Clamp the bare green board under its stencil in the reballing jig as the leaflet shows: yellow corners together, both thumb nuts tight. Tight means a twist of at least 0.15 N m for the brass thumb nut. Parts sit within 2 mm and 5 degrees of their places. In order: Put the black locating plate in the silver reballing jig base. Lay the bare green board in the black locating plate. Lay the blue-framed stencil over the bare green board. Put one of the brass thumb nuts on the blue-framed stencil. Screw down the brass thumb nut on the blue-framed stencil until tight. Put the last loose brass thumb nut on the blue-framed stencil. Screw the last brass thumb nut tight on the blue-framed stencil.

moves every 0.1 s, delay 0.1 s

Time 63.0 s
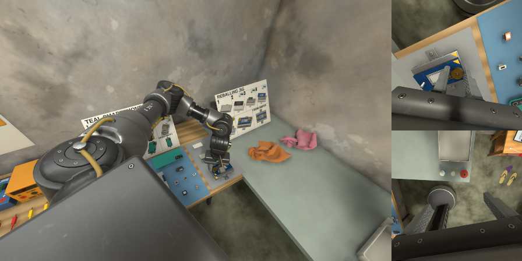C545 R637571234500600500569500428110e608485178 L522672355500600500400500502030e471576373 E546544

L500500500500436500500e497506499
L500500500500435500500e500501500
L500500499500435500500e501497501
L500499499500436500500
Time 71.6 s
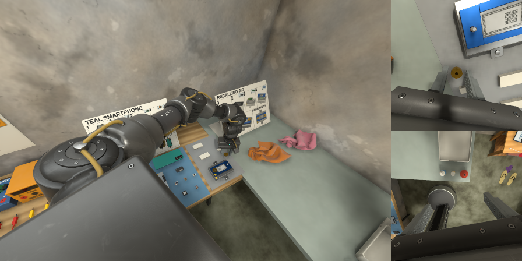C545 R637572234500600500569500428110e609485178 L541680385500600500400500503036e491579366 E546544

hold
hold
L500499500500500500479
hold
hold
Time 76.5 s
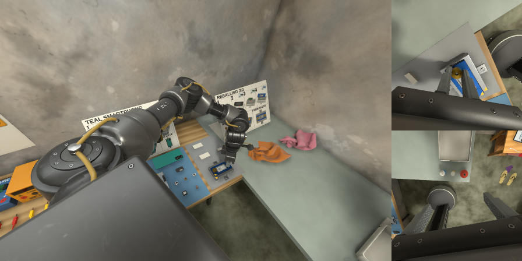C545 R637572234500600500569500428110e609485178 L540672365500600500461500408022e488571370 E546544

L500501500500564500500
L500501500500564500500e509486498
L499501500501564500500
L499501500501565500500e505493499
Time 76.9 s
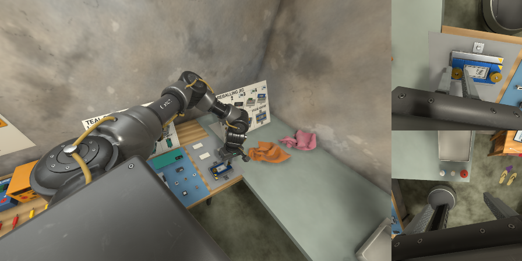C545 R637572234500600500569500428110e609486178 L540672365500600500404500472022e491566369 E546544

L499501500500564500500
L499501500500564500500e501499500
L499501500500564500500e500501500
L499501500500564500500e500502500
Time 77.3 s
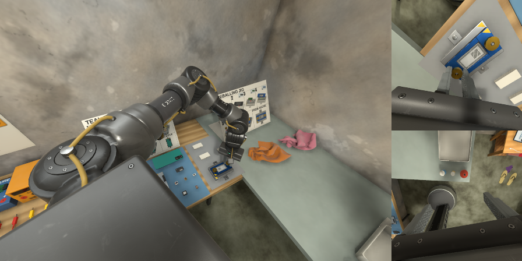C545 R637572234500600500569500428110e609485178 L540672365500600500418500557022e493562369 E546544

L499501500500564500500e501501500
L499501500500564500500e497504501
L499501500500565500500
L499501500500564500500e500501500
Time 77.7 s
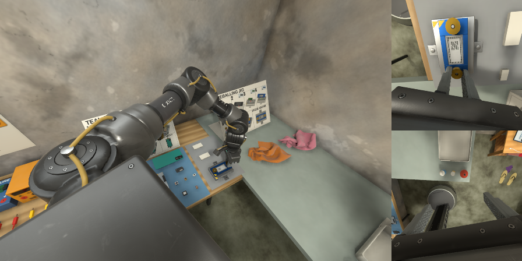C545 R637572234500600500569500428110e609485178 L540672365500600500493500600022e493563369 E546544

L499501500501563500500e500502500
L499501500501564500500
L499500500500564500500e500499500
L499500500500560500500
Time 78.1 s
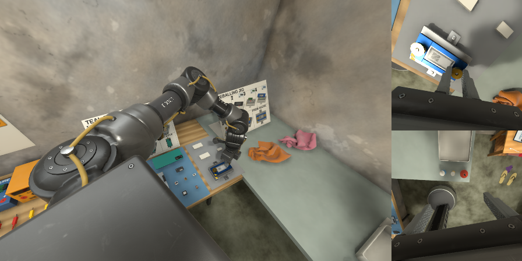C545 R637572234500600500569500428110e609485178 L540672364500600500573500568022e493562369 E546544

L499500500500540500500
hold
L499500500500503500500
hold
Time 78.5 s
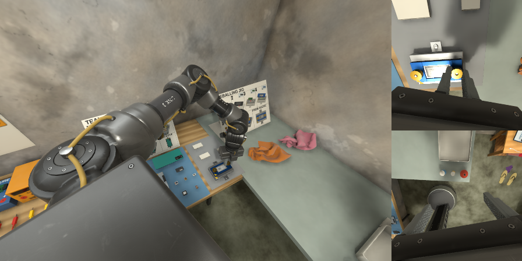C545 R637572234500600500569500428110e609485178 L540672365501600500598500518022e493561369 E546544

hold
L499500500500492500514
L499500500500481500509
L499500500500462500500
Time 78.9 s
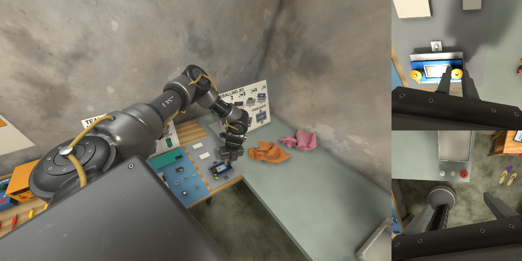C545 R637572234500600500569500428110e609485178 L540672364500600500597500524025e493561369 E546544

L500500501500446500500
L501500501500438500500
L501500500500436500500
L500500500500435500500
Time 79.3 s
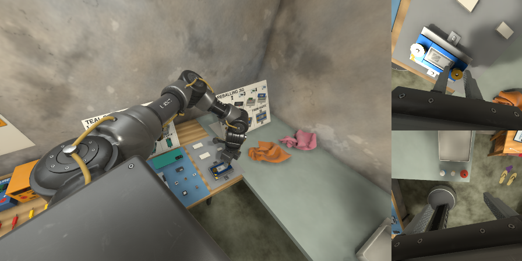C545 R637572234500600500569500428110e609485177 L540672365500600500556500583031e491566369 E546544

L499500500500435500500
L500500500500436500500
L500500500500436500500
L500500500500436500500
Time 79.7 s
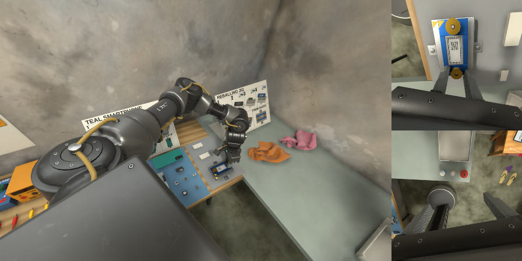C545 R637572234500600500569500428110e609485178 L540672365500600500470500595031e488572370 E546544

L500500500500436500500
L500500499500436500500
L500500499500436500500e496511498
L500500500500435500500
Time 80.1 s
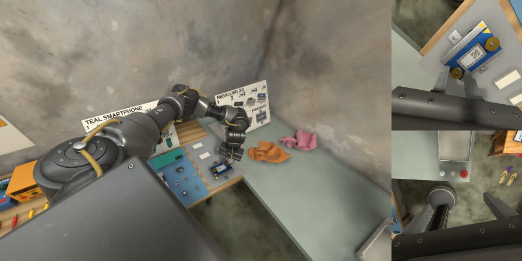C545 R637572234500600500569500428110e609485177 L540672364500600500407500536031e485577369 E546544

L500500500500436500500e499501500
L499501500500436500500
L500499500500435500500e500497501
L500500500499435500500
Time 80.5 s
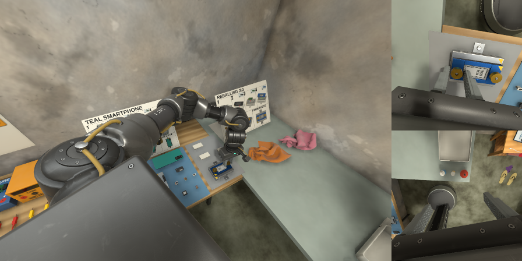C545 R637572234500600500569500428110e609485178 L540672365500600500413500450031e484579369 E546544

L501499500500436500500e501497500
L499501499500436500500
L500499500500435500500e502498500
L499500500499436500500e500500500
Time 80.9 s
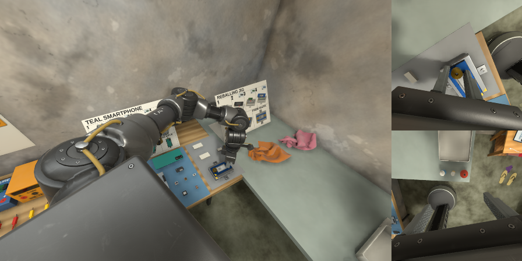C545 R637572234500600500569500428110e609485178 L540672364500600500484500401031e484580369 E546544

L501499500500436500500e501497500
L500500500500435500500
L500500500500439500500e498506499
L499501500500460500500
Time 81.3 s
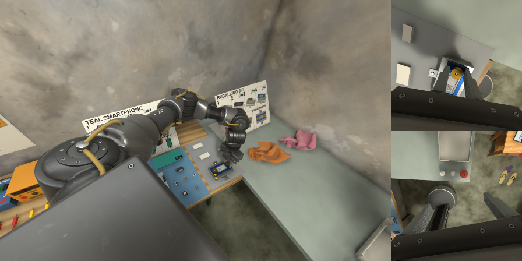C545 R637572234500600500569500428110e609485178 L540672365500600500567500426031e484580369 E546544

L500500500500484500500
L500500500
hold
hold
L500500500500508500485
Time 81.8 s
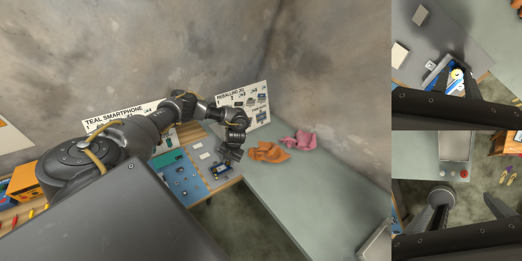C545 R637572234500600500569500428110e609485178 L540672365500600500583500444031e484582369 E546544

L500500500500518500500
L500500500500537500500
L500500499500552500500
L499500500500561500500e504488502
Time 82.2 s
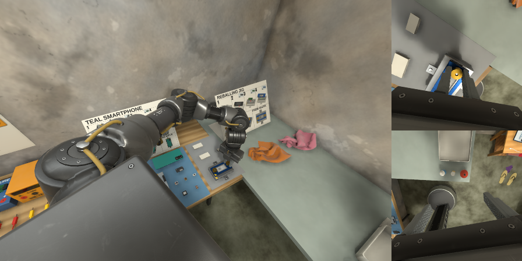C545 R637572234500600500569500428110e609485178 L540672365500600500566500425023e484581369 E546544

L499500500500564500500
L499500500500565500493
L499500500500564500500e505485502
L499500500501564500500
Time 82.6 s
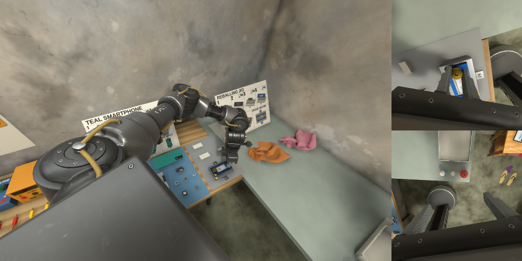C545 R637572234500600500569500428110e609485178 L540672365501600500486500401023e485576370 E546544

L499500500501564500500
L499500500501563500500
L499500500500563500500e509485499
L499500500500564500500
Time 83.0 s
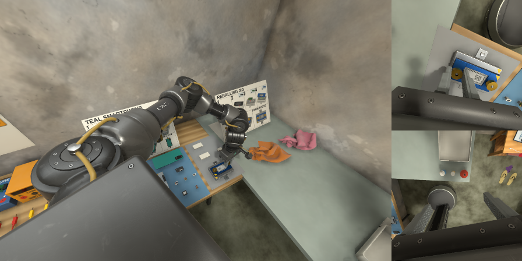C545 R637571234500600500569500428110e609485178 L540672364501600500414501449023e488570370 E546544

L499500500501564500500
L499500500501564500504
L499500500501564500500
L500500500500564500500e505494499
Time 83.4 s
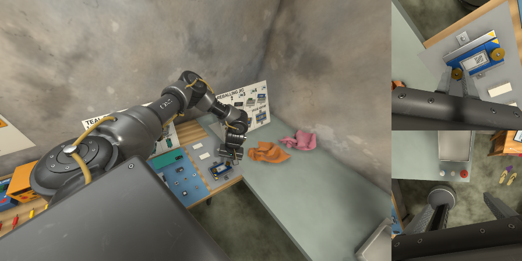C545 R637572234500600500569500428110e609486178 L540673364501600500406501534023e491566369 E546544

L500500500500563500500e504496499
L500500500501563500500e503498499
L500500500501564500500e499501500
L500500500500564500500e499500500
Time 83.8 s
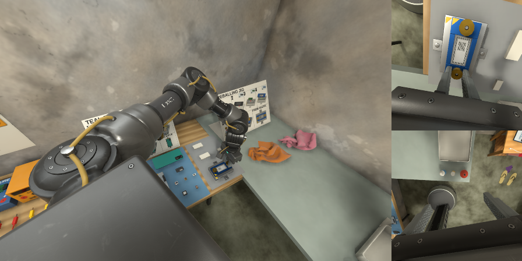C545 R637572234500600500569500428110e609485177 L540673364500600500467500595023e493563369 E546544

L500500500500564500500e500500500
L500500500500563500500e499500500
L500500500500564500500e499500500
L500500500500564500500e499500500
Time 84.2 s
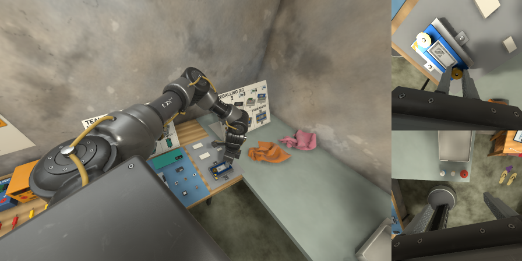C545 R637572234500600500569500428110e609485178 L540673365500600500552500585023e493563369 E546544

L500500500500560500500
L500500500500540500500
L500500500500517500500
hold
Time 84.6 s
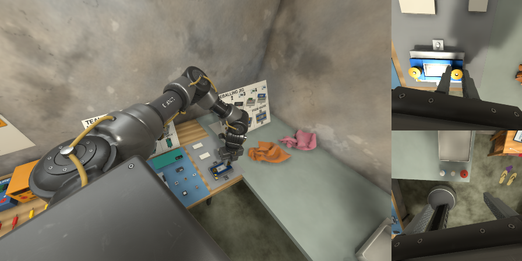C545 R637572234500600500569500428110e609485178 L540673365500600500597500525023e494562369 E546544

hold
L499500500500492500514
L500500500500482500508
L500500499500463500500
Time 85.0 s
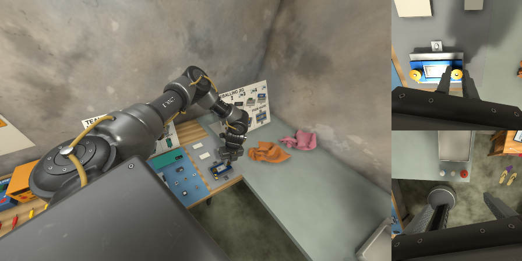C545 R637572234500600500569500428110e609485177 L540673365500600500597500525022e493562369 E546544

L500499500500447500500
L499499500500438500500
L499500500500436500500
L500501500500436500500
